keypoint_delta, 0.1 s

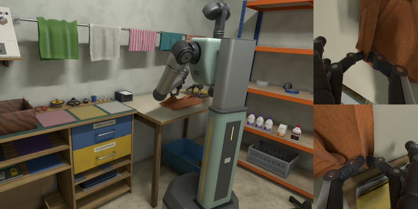R 395 478 2010, -33 89 33, -61 -46 64, 1, tips 0 -11 143, 23 77 145, 0 7 145, -23 87 142. L 157 432 1753, -33 89 32, 62 46 -64, 0, tips 0 11 144, 23 -78 145, 0 -7 144, -23 -78 145. Base. Camera 1286, 2 29 96, 100 -6 0

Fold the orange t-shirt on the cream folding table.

R507507492493495509499498503t500509496i500501500m500486493r500503498 L515516484492494510498497504t500490496i500500500m500513494r500499500 B500500500
